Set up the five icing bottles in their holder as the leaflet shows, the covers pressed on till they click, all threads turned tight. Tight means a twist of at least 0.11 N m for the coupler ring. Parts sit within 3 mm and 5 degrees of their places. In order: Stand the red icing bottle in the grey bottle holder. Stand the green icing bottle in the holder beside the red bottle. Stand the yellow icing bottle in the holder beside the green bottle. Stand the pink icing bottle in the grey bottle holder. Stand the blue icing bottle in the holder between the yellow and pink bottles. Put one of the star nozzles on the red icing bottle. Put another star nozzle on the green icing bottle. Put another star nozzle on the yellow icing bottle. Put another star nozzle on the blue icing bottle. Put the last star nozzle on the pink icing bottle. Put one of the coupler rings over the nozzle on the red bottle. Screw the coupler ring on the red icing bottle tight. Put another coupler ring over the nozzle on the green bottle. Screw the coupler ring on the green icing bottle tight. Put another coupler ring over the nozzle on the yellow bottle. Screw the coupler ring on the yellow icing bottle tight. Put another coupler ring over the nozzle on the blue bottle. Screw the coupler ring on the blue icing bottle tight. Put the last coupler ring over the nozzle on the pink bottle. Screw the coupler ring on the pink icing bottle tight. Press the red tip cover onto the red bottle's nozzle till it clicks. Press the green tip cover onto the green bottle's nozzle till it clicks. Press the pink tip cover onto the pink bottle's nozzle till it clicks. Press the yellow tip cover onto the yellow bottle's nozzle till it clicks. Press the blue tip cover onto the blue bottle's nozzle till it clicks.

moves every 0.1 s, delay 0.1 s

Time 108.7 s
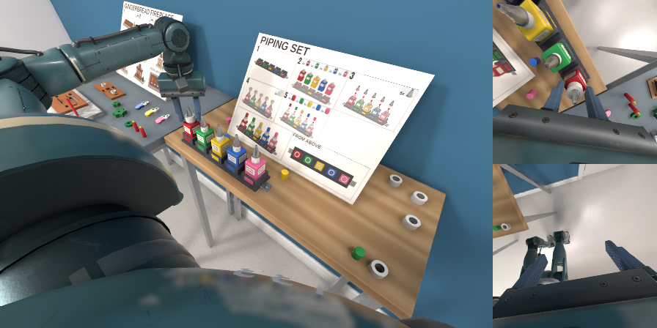C547 R604552221501600500575500434110e613530155 L459589380500600501401501483040e407540326

L500500501500445500500
L500500501500446500500
L500500500501446500500
L501500500501446500500
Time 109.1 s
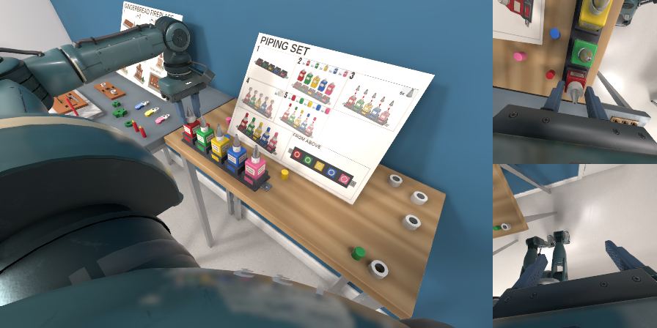C547 R604552221501600500575500434110e613530155 L459589380500600501442501418040e407541326

L500500500500446500500
L500500501500445500500
L500500501500445500500
L500500500500446500500
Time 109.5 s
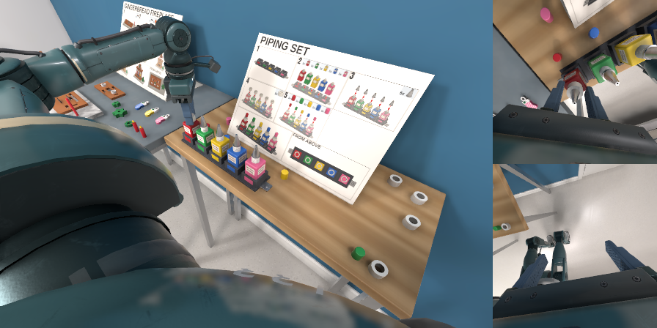C547 R604552221501600500575500434110e613530155 L459589380500600501517501402040e407541326

L499500500500445500500
L499500501500449500500
L500500501500468499500
L500500500500487500500
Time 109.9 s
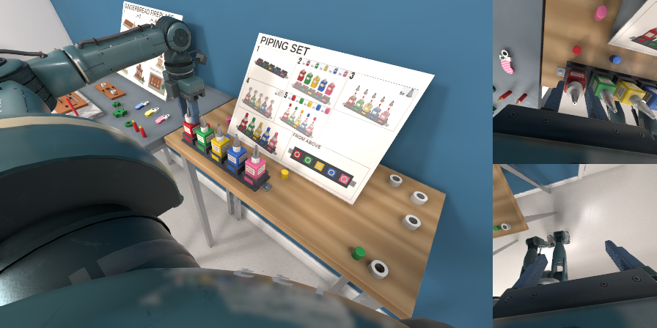C547 R604552221501600500575500434110e613530155 L459589381499600500579501439040e407542326

hold
hold
L501500500500512499485
L501500500500526499500
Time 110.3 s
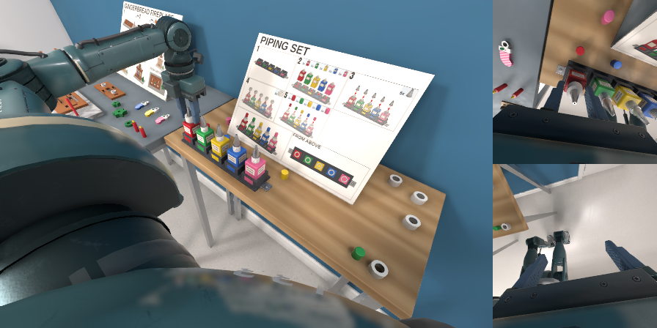C547 R604552221501600500575500434110e613530155 L459589380499600500581501442038e407542326

L500500500500541500500
L500500499500551500500
L500500499499556500500
L500500499499558500496
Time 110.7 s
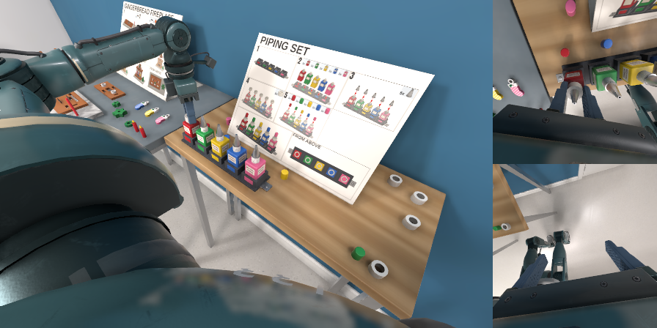C547 R604552221500600500575500434110e613530155 L459589380500600501532501405028e407541326

L500500499499558501500
L500500499499558500500
L500500499499558500500
L499500499499558500500
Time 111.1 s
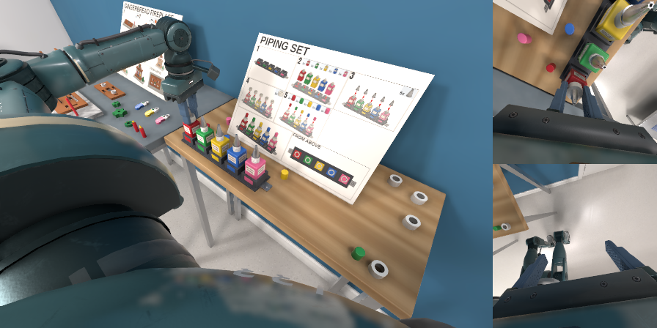C547 R604552221500600500575500434110e612530155 L459589380500600500452500412028e407542326

L499500499499558500500
L499500499499558500500
L499501499499559500504
L499501500499555501500
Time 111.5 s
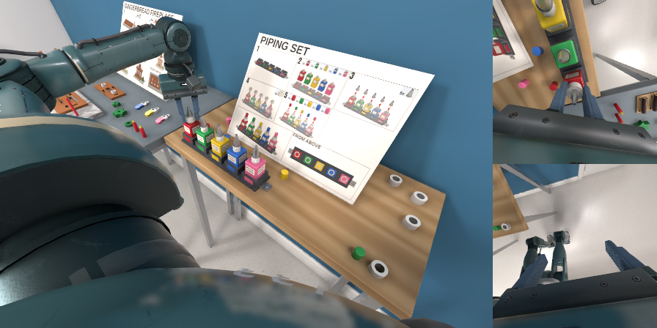C547 R604552221500600500575500434110e613530155 L459589380500600500403500476028e407541326

L500501500500536501500
L500500500
L500500500500503500500
hold
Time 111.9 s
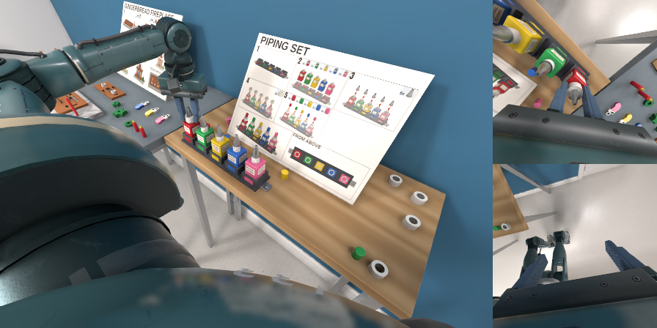C547 R604552221501600500575500434110e613530155 L458589380499600500402499517028e407541326

hold
hold
L500500500500501500514
hold
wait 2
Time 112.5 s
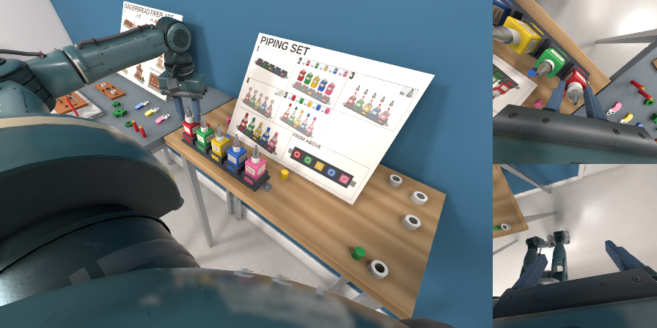C547 R604552221500600500575500434110e613530155 L458589380499600500402499518041e407541326

L500491500500499500500
L501475500500498500500
L508462497500496500500e508504508
L518456491500494500500e514506513
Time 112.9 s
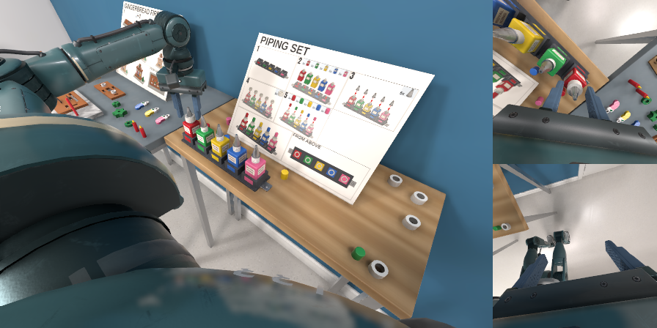C547 R604552221501600500575500434110e613530155 L459585380499600500402499517042e408542327

L531463484500492500500
L541478478500491500500
L548492474499491500500e527511518
L550501472499492500500e526506516
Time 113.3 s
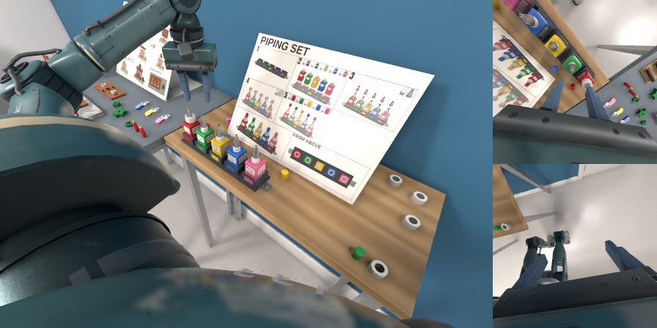C547 R604552221501600500575500434110e613530155 L470570374499600500400499507042e415546333

L551505471500492500500e529505516
L551506471500491499500e530505515
L551506472500491499500e533500515
L551506472500491499500e534494514
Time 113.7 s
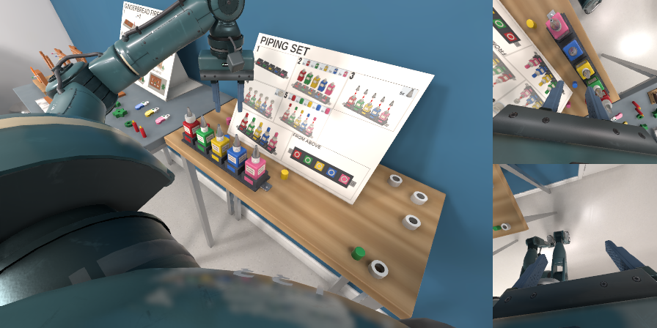C547 R604552221501600500575500434110e613530155 L491571362499600500400499494042e427548340

L551506472500491500500e535490513
L551506472499491499500e536487511
L551506472499491499500e540482510
L550506472500491499500e542481508
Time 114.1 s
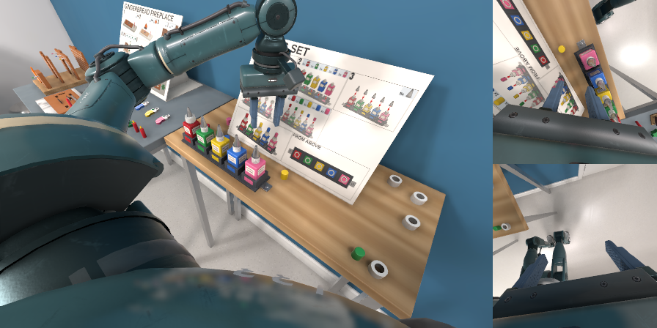C547 R604552221501600500575500434110e612531155 L513574350499600500402499481042e443545345

L550505472500491500500e545489506
L550505472500491499500e549495502
L550507472500491499500e550500499
L550506472500491499500e552501495
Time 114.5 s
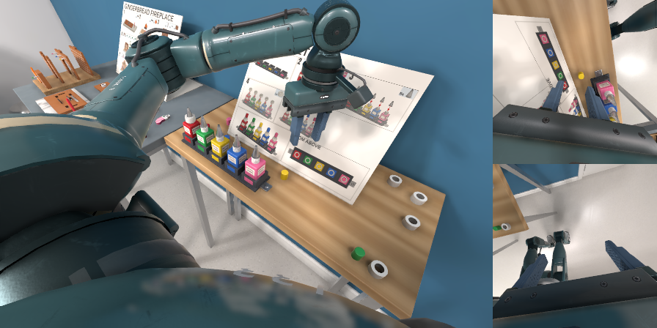C547 R604552221501600500575500434110e612530155 L534577339500600499405499469042e462539347

L551505471500491500500e552499490
L550505472500491500500
L550505472500491499500
L550506472500491499500
